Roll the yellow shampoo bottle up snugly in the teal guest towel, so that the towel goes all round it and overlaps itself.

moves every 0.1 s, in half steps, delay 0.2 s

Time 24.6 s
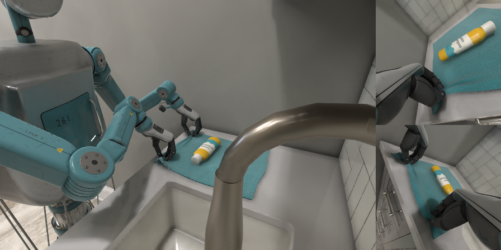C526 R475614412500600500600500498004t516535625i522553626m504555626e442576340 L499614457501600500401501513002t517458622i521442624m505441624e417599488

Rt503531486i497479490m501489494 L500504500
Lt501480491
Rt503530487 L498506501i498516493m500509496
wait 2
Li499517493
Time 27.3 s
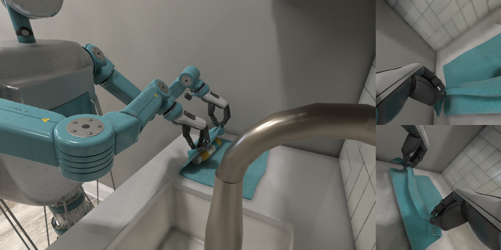C526 R506596395507600500600493498002t517537624i523552626m505555626e453551326 L530596439507600499401507512001t518459622i523443625m504444625e449590473

R511546495500500507500 L513548494500500507500m501509496
R508532497 L508534497
R503518498 L503518498t502477489
hold
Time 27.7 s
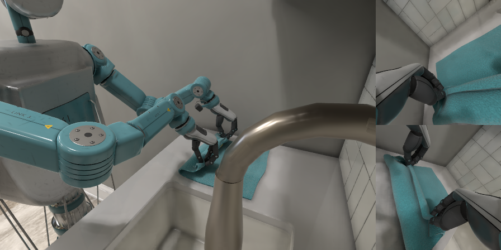C526 R510607393500600500600500498002t517537625i523552626m505555626e452555327 L535607436500600500401500512000t516459623i519443625m504444625e452589469

hold
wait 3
R503500498 L503502500
R507500495t501524490i496485493m500492496 L506502498t502482492i501515494m500506497
R508500494t499508496i498499498m499502498 L508500494t500497498i502503498m500498499
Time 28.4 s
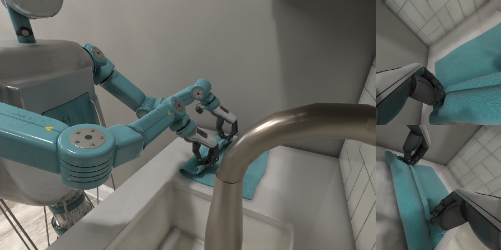C526 R511608393500600500600500498002t517537625i523552626m505555626e452557327 L535608436500600500401500512000t516459623i519443625m504444625e452589468

R508498494t499493499i500513500m499511499 L510498493t499512501i502492500m500490500
R513484494499500498500t500488500i503516501m499513500 L513486494500502497500t498516501i501489500m500488500
R518472490499500496500t499486501i502516500m500512500 L518472490500502493500t498517502i500488501m500489501
R533470481499500496500t500492501i500508499m500505500 L532468480t499510501i500494500m500495500
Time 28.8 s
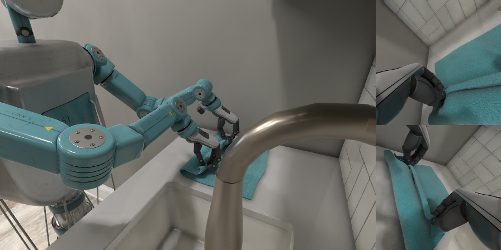C526 R512608392500600500600500498006t516537623i520556625m504559625e452556327 L536608435500600500401500512005t517461623i521441625m504441625e453588467

R550476470499500496500i500501499e505478494 L550476470499500496500t500503500i500499500m500499500
R565492460t500501500m500499500e504482499 L562492464499500496500
R571508455t500501500e503492508 L570508461t500499500
R572514457e503496518 L573514458e546442461
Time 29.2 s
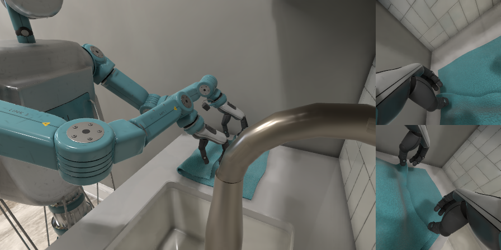C526 R519602387503600500600497498030t515524624i521570625m504569625e453553326 L544602431503600500401504513031t515476624i521431625m504431625e458584463

R571516455 L573516458e546432458
R565520460 L567522463e540430450
R556526465 L557528467e533428443
R538534478 L537534479e522448455
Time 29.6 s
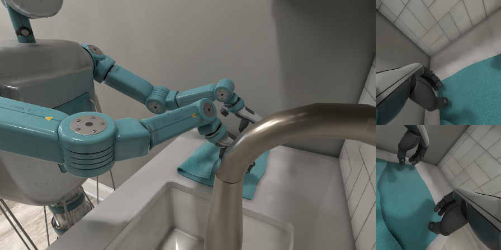C526 R535605378503600500600497498029t515525624i521568625m504568625e453551330 L559605422504600500401504513029t515475624i521432625m504431625e468572454

R518540490 L516538491
R503536498 L503536498
R500524500 L502524499
R500512500
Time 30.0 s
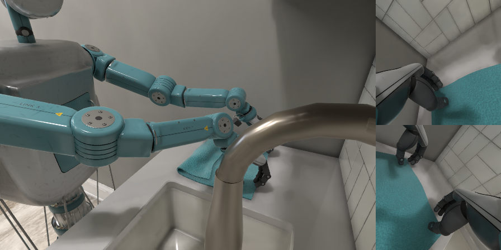C526 R543612372503600500600497498028t515525624i521568625m504568625e453553339 L567612417504600499401504513029t515475624i521432625m504431625e473560444

hold
L501508502t501500500
hold
Rt500502500i500499500m500498500 Lt501499500i500501500m500502500
Rt500504500i500496500m500496500 Lt501496500i500504500m500505500
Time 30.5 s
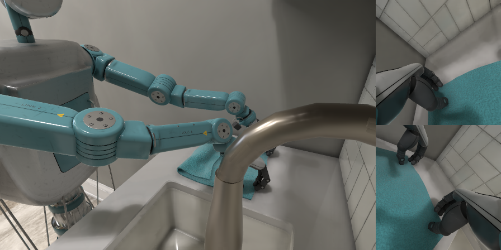C526 R543614372504600500600496498028t515525624i521568625m504568625e453554340 L567614417505600499401505513029t514475624i521432625m504431625e473559443

Rm500496500
Rt500505500i500496500m500495500 Li500504500m500505500
Rt500505500i500496500m500495500 Lt500496500i500504500m500505500
Ri500496500m500495500 Li500504500m500505500
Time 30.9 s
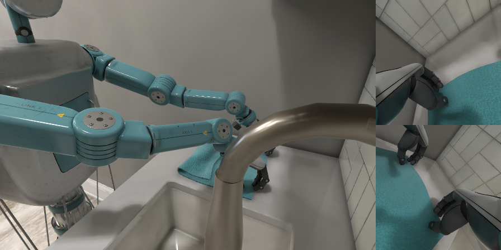C526 R543614372504600500600496498023t515528624i521565625m504565625e453554340 L567614417505600499401505513023t515472624i521435625m504436625e473560443

Rt500505500i500496500m500495500 Lt500496500i500504500m500505500
Rt500505500i500496500m500495500 Lt500496500i500505500m500505500
Rt500505500i500496500m500495500 Lt500496500i500505500m500505500
Rt500505500i500495500m500495500 L500510500t500496500i500505500m500505500
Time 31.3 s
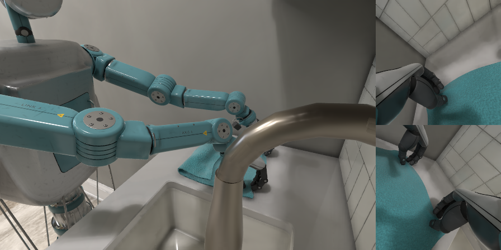C526 R543614372504600500600496498013t515532625i521561625m504559625e453554340 L567614417505600499401505513015t515470624i521440625m504441625e473560443

Rt500506500i500495500m500495500 Lt500495500i500505500m500505500
Rt500506500i500495500m500494500 L501508502i500505500m500505500
Ri500494500m500494500 Lt501495500i500505500m500505500
Rt500502499i500494499m500493499 Lt501494500i500506500m500506500
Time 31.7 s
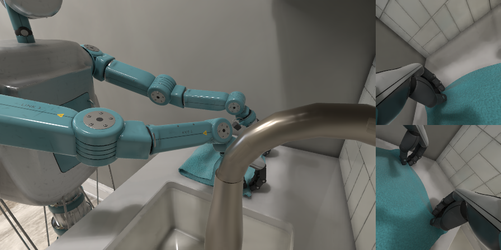C526 R543614372504600500600496498005t515535625i521556626m504555626e453554340 L567614417505600499401505513005t514466624i521445626m504447625e473560443

Ri500493499m500495499 Lt501498500i500506499
Rt501510497i499495498m500495497 Lt501490497i499506498m501504498
R500508500t502522493i498489495m501493495 Lt502478493i498513495m501507496
Rt503532488i498483492m501490494 Lt504468487i498518491m501510494
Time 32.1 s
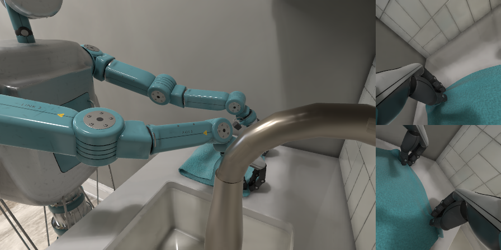C526 R543614372504600500600496498003t515534625i522552626m504551627e453554340 L568614417505600499401506513002t515467626i522450626m503451626e473559443

Rt504535485i498480490m501488493 L498508501t504466485i498520490m501511494
hold
Rm503488494
Rm504489494
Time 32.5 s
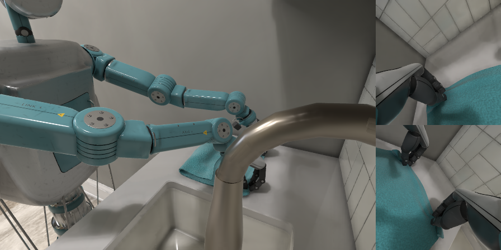C526 R543614373504600500600496498000t514537625i519553626m501551626e453554341 L567614417505600499401505513000t514465625i520450625m503452625e473560443

hold
hold
hold
R492484503502500499500 L495484503500500500500
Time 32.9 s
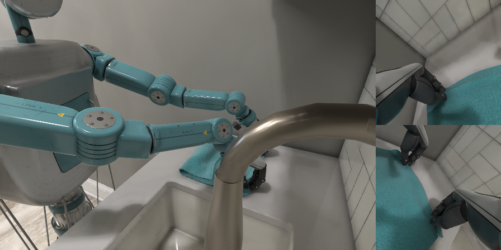C526 R543614372504600500600496498000t516537625i521553626m506552626e453553340 L567614417505600499401505513000t515465625i521451625m505452626e473560443

R486456508501500494500 L487456506500500497500
R478426513500502490500 L478426510499500491500
R467406519499502488500 L467406516498500490500
R454404525500500486500 L456402524498498487500
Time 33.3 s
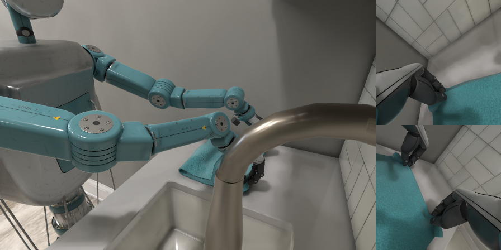C526 R542608374507600500600493498000t516537625i521553626m506551626e453553335 L566608418507600500401507513000t515465625i521451625m505452626e471564447

R445408529500500486500e498468452 L445408529498498487500
R435418536500500486500e499468464 L432420535499500484500
R427428542500500486500e498478477 L424428541499500484500
R416446547501500487500e500486490 L416444547498500487500
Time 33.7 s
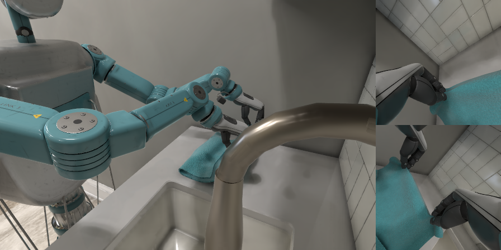C526 R532587379518598500598482497000t516537625i521553626m506552626e453547323 L556587423518598498402518512000t515465625i521451625m505452626e467573457

R411458550500500490500e502488503 L411458550499500491500
R406478551498500494500e504496517 L407478553
R404494555e505502528 L406494554
R404516555499500506500e505512538 L406514554501500504500
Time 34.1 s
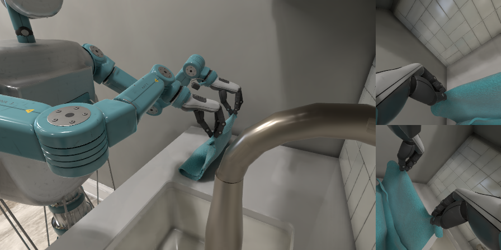C526 R514576389528596500596473497000t516537625i521553626m506552626e453543320 L538576433527596497405528512000t515464625i521451625m505452626e458582470

R409532551500500510500e504522544 L409532551501500509500
R417550549500500514500e499532544 L417550549500500514500
R426564544500500517500e498528543 L425566543503500518500
R440580537499500520500e495530535 L439580535503500522500
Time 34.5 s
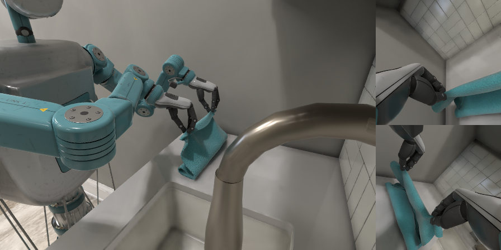C526 R494580401524597500597476497000t516537625i521553626m506552626e454546327 L518580444524597497404524512000t515464625i521451625m505452626e446589482

R453592528500500524500e491542526 L453592528503500525500
R473592517501500526500e488546514 L474594518503500525500
R489586508502500523500e486542505 L489588508503500522500
R500568500500498514500 L500568500503500515500
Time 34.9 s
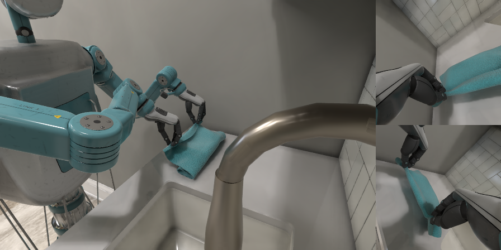C526 R481598408508600500600492497000t516537625i521552626m506552626e453553335 L505598451508600499401509513000t515464625i521451625m505452626e431594490

R505546497 L505546497
R505522497 L505522497
L502506499
hold
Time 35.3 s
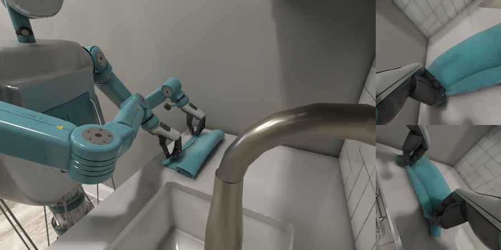C526 R481611408500600500600500498000t516537625i521552626m506552626e451560335 L505611451499600500401499513000t515464625i521451625m505452626e427596489

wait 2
Rt503528488i498484493m499491495 Lt503472488i498516492m500507495
Rt501511495i500498498m498503498 Lt502488495i500499499m499494499
Rt500490499i502516501m498515500 Lt500509499i500483500m499483500
Rt501483499i503517500m499517500 Lt500517500i500478500m500480500
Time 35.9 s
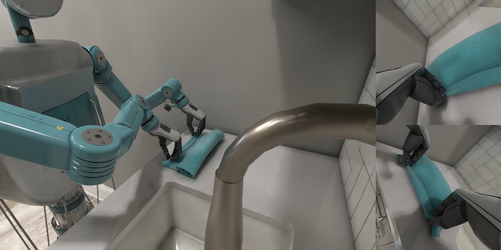C526 R481611408500600500600500498000t514537625i517553626m506551626e451561335 L505611451500600500401500513000t515464625i522451625m504452625e427596489

Rt500480500i502520499m499515500 Lt500520501i499478500m500485500
Rt500488500i501510499m500511500 Lt500512500i500488500m500488500
Rt500496500i501504500m500506500 Lt500503500
Lm500496500
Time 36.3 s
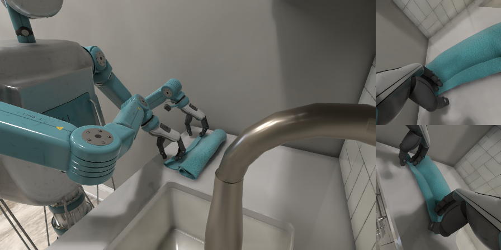C526 R481611408500600500600500498034t515522624i521572625m504569625e451561335 L505611451500600500401500513035t515479625i521428625m504432625e427596489

Li500501500
hold
R500490500 L498488501
R498468501 L498464501
R495446493 L502444489500504500500
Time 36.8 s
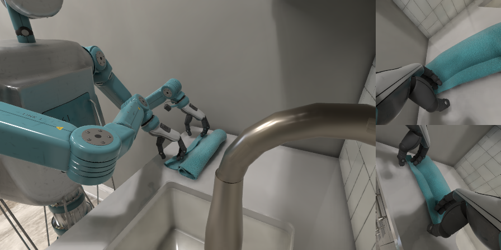C526 R481611408500600500600500498039t515520624i521573626m504573626e451561335 L505611451500600500401500513039t515480624i521427625m504427625e427596489

R491432480 L507436468498512501500
R486440452500502497500e508470455 L516448440498522501500
R480464423499502496500e499480425 L524474412500532500500
R479482404499500496500e487490409 L528494400500536500500
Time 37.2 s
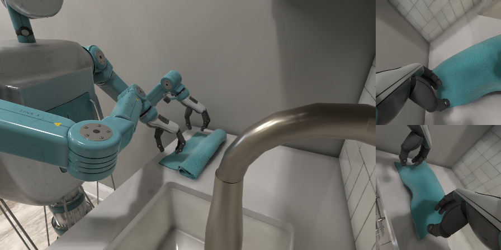C526 R480601406500600500600500498039t515520624i521573626m504573626e452557333 L506601448500600500401500517038t515480624i521427625m504427625e434593488

R479486400499500496500e478494403 L530500401499536498500
R479488404499500496500e471492406 L524504420499528498500
R481490413e468490413 L515508448500518500500
R484492428499500498500 L508510473500510500500
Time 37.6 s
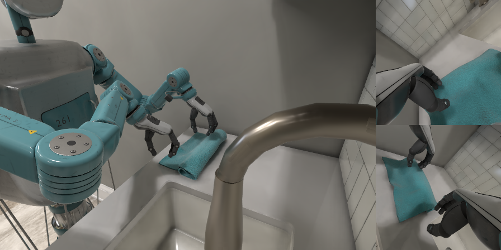C526 R476595387504600501600496497039t515520624i521573626m504573626e450554314 L511598428500600500409500541038t515480624i521427625m504427625e446591478

R489494449499500498500
R495496472499500498500 L502500499
R498498490
hold
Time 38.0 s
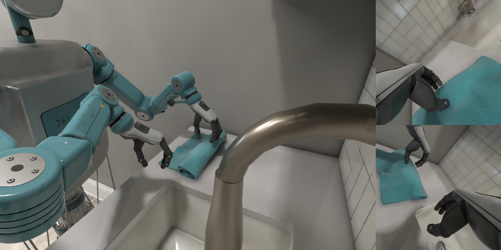C526 R472593372506600500600494498039t515520624i521573626m504573626e443552299 L513599421500600501413499549038t515480624i521427625m504427625e449590474

hold
Lt500503500i500497500m500497500
Lt500508500i500491500m500492500
Lt500514500i500486500m500487500
Lt500517500i500483500m500484500
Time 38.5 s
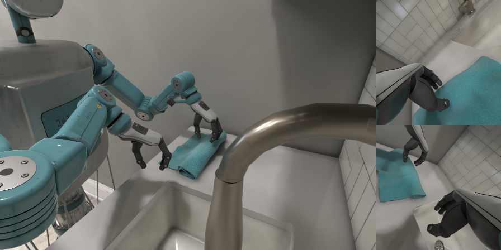C526 R472593370507600500600493498039t515520624i521573626m504573626e442552297 L513599421500600500413500549039t515480625i521427625m504426625e449590474

Lt500518500i500483500m500482500
Lt500515500m500486500
Li500492500
hold
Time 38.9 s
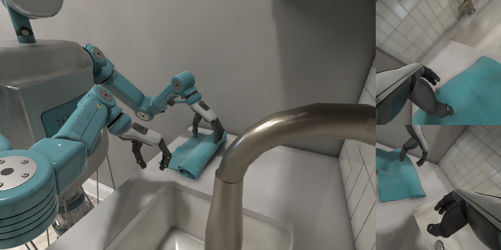C526 R472593370507600500600493497039t515520624i521573626m504573626e442552298 L513599421500600500413500549075t515498625i521408626m504408625e448590474

L500502500499502498500
L503516498498506497500
L505532497497508495500
L503544498497506495500
